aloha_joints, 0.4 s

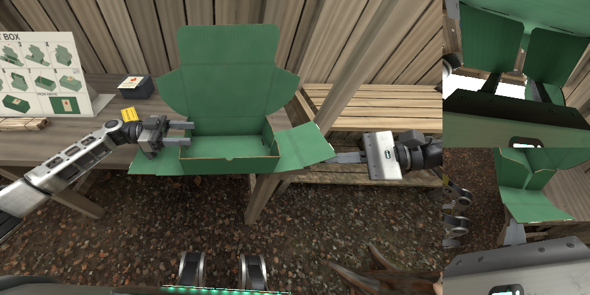R joints 69 93 -89 111 -35 46 -120, 381 -290 874, 30 77 -56, 88 0 48, 0. L joints 28 49 -37 95 144 -61 91, 430 113 912, 2 -100 0, 100 2 1, 57. Torso joints 334. Base. Head 3 48. Camera 118 3 1205, 66 3 -75, 4 -100 0
[0.497, 0.853, -0.649, 1.654, 2.513, -1.071, 1.595, 0.52, 1.201, 1.618, -1.552, 1.930, -0.615, 0.810, -2.095, 0.00, 0.334, 0.000, 0.000, 0.000, 0.044, 0.845]

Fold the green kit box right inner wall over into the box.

[0.496, 0.849, -0.654, 1.645, 2.510, -1.075, 1.594, 0.53, 1.293, 1.522, -1.422, 1.922, -0.806, 1.021, -2.160, 0.00, 0.334, 0.000, 0.000, 0.000, 0.044, 0.845]
